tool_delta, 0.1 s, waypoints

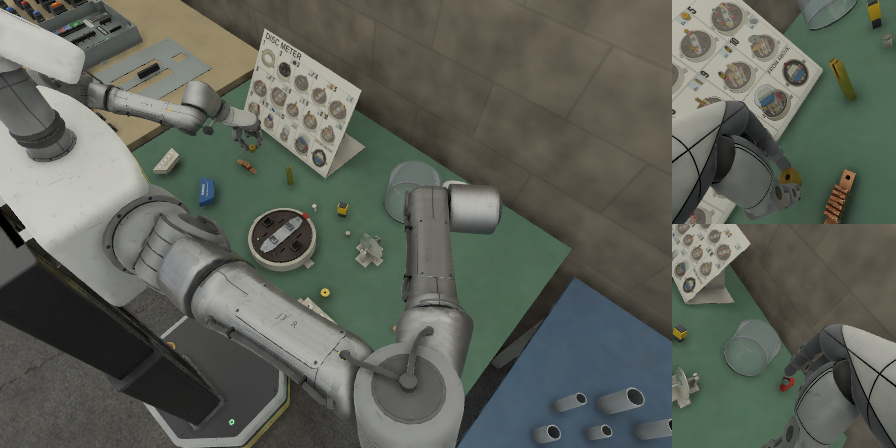R 223 732 472, 0 100 0, 23 0 97, 54, tips 11 2 134, 16 99 135, 7 47 80, -11 43 71. L -264 978 916, 0 100 1, -97 0 -26, 7, tips 16 -35 134, 16 -68 135, 7 -48 68, -11 -47 60. Base. Camera 1044, 0 84 54, 100 -1 0

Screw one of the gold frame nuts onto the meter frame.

R500500500500500499501t500500500i500500500m500500500r500500499 L550485492501500503493t502484495i503516495m500500500r500500500 B500500500
